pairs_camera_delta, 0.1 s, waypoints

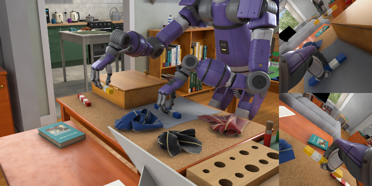R -160 -34 1221, 1 96 30, -83 17 -54, 15, tips 15 29 125, 21 59 126, 4 58 125, -12 58 122. L 120 67 1240, 0 96 30, 89 -14 43, 20, tips 16 -27 124, 21 -63 126, 4 -61 124, -12 -59 121. Base. Camera 1239, -1 -95 -30

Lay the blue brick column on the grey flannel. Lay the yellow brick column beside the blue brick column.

R: position x=-1 y=+0 z=+0 rotation rx=-0.1 ry=+0.1 rz=+0.2 grip=-15 thumb thumb_x=+1 thumb_y=+18 thumb_z=-5 index index_x=-1 index_y=-11 index_z=-4 middle middle_x=+0 middle_y=-6 middle_z=-2 ring ring_x=-1 ring_y=-2 ring_z=-1 | L: position x=+0 y=+0 z=+0 rotation rx=+0.1 ry=-0.8 rz=-0.3 grip=+15 thumb thumb_x=-1 thumb_y=+6 thumb_z=+0 index index_x=+0 index_y=-9 index_z=+0 middle middle_x=+0 middle_y=-10 middle_z=+1 ring ring_x=+0 ring_y=-12 ring_z=+0 | base forward=+0 left=+0 turn_left=+0.0
